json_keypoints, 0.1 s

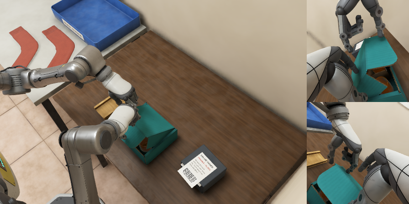R 485 -83 194, 24 9 -97, 91 32 26, 53, tips 11 3 134, 16 98 136, 6 47 80, -11 43 71. L 538 -6 146, 5 -20 -98, -25 95 -21, 33, tips 13 -17 134, 16 -85 135, 7 -47 80, -11 -44 71. Base. Camera 255 -545 1022, 34 46 -82, 73 -68 -7
{"right": {"points": [455.1, -93.6, 309.6, 451.3, -94.8, 184.2, 517.8, -71.0, 203.3], "thumb": [10.8, 3.4, 134.1], "index": [16.3, 98.4, 135.6], "middle": [6.4, 47.1, 80.2], "ring": [-10.7, 43.5, 70.8]}, "left": {"points": [531.8, 18.7, 263.3, 531.4, 19.2, 140.5, 544.4, -30.7, 151.5], "thumb": [13.1, -17.2, 134.4], "index": [15.8, -85.4, 134.8], "middle": [6.6, -46.9, 80.0], "ring": [-10.7, -43.5, 71.3]}, "base": [0.0, 0.0, 0.000]}

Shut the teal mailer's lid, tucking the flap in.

{"right": {"points": [455.8, -94.6, 308.7, 451.8, -95.7, 183.3, 518.4, -71.9, 202.4], "thumb": [11.0, 3.5, 134.1], "index": [16.4, 97.8, 135.6], "middle": [6.2, 47.2, 79.6], "ring": [-10.7, 43.2, 70.1]}, "left": {"points": [531.6, 16.8, 262.5, 531.4, 17.7, 139.8, 544.1, -30.9, 150.2], "thumb": [13.2, -17.3, 134.4], "index": [16.5, -82.6, 134.8], "middle": [6.6, -47.0, 79.4], "ring": [-10.7, -42.9, 71.7]}, "base": [-0.1, 0.0, 0.000]}
